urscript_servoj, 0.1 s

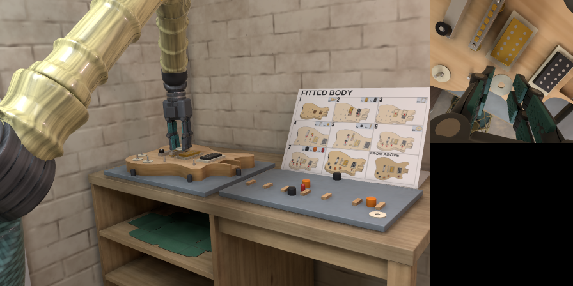R joints 135 7 31 88 -32 -57 31, 806 -29 997, 0 -1 -100, 12 -99 1, 32. Torso joints 571. Camera -277 -815 1257, 84 51 -20, 50 -86 -6
servoj([2.3530, 0.1276, 0.5474, 1.5427, -0.5650, -1.0027, 0.5364])
rq_move(182)
set_torso([0.571])

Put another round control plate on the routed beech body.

servoj([2.3396, 0.0746, 0.5676, 1.5124, -0.5385, -1.0005, 0.5605])
rq_move(255)
